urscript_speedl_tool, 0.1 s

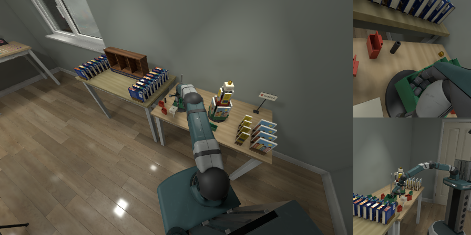R 7 772 810, 1 98 -20, -12 20 97, 48, tips 15 15 124, 21 79 126, 4 78 125. Base. Head -19 50. Camera 873, 0 77 64, 100 0 0

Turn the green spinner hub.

speedl(in_tool([-0.015, 0.009, -0.078, 0.00, 0.00, 0.00]), a=5)
rq_move(128)
set_thumb([0.000, 0.000, 0.000])
set_index([0.000, -0.010, 0.000])
set_middle([0.000, 0.000, 0.000])
set_base([0.000, 0.000, 0.00])
set_head([0.00, 0.00])
